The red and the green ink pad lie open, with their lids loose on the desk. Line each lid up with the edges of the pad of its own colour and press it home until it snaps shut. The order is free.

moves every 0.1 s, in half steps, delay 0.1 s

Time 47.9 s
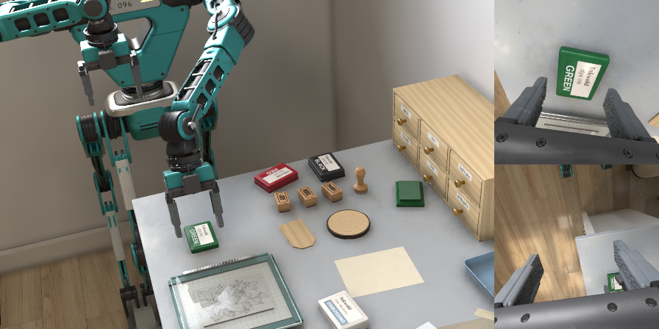C533 R412686607500600500597500526094e339641607 L454735548510593464597500526076e477663633

L501522496
L501516496
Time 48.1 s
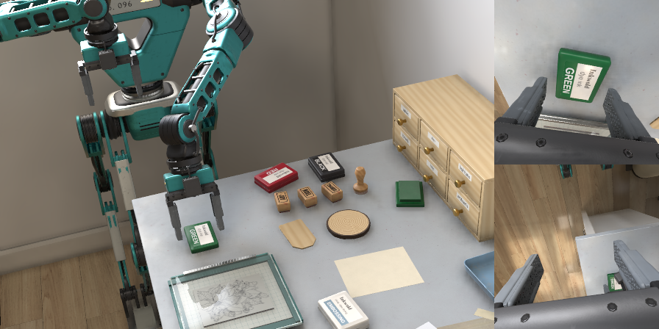C533 R412686607500600500597500526094e339641607 L454738548510593464597500526076e476665633

L500508497500502500500
hold
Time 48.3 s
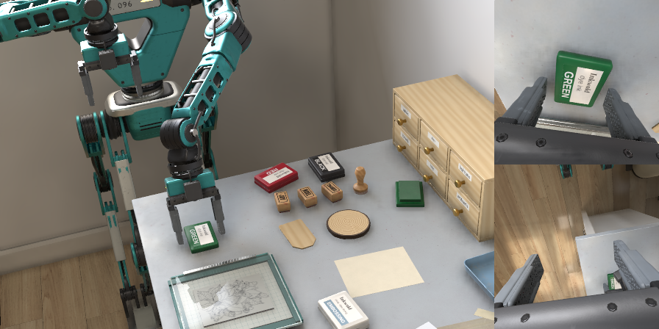C533 R412686607500600500597500526094e339641607 L455739547510593464597500526076e475666633

L502502501
hold
